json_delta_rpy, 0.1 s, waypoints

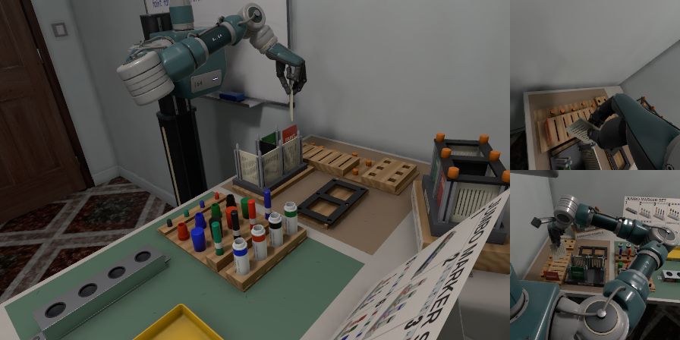R 456 54 234, 1 2 -100, 74 67 2, 0, tips 15 38 124, 24 52 125, 6 53 125, -11 42 57, -22 41 52. Base. Camera 1071 -715 490, -64 62 -46, 72 69 -8

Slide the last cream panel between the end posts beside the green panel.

{"arm": {"position": {"x": 5.3, "y": -14.3, "z": 5.3}, "rotation": {"roll": 0.0, "pitch": -0.5, "yaw": 14.1}, "thumb": {"thumb_x": 1.3, "thumb_y": 6.5, "thumb_z": -2.4}, "index": {"index_x": -1.0, "index_y": -4.3, "index_z": -0.9}, "middle": {"middle_x": -0.5, "middle_y": -4.5, "middle_z": -1.7}, "ring": {"ring_x": -0.2, "ring_y": 0.2, "ring_z": -0.4}, "little": {"little_x": 0.7, "little_y": -0.9, "little_z": 0.8}}, "base": {"forward": -0.3, "left": 0.0, "turn_left": 0.0}}
